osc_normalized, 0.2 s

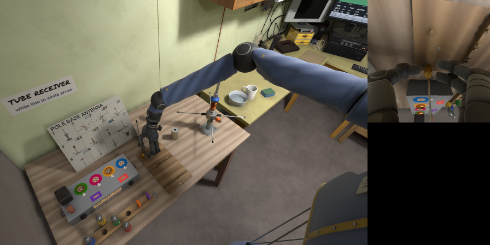R 917 -54 860, 0 35 -94, -98 17 7, 32, tips 0 -28 159, 15 26 160, -15 26 160. Base. Camera 421 381 1837, 35 -57 -74, -82 -57 6

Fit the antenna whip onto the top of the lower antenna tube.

[0.027, 0.137, -0.077, 0.000, 0.000, 0.000, 0.58, 0.000, 0.000, 0.000, 0.000, 0.000, 0.000, 0.000, 0.000, 0.000, 0.000, 0.000, 0.000]
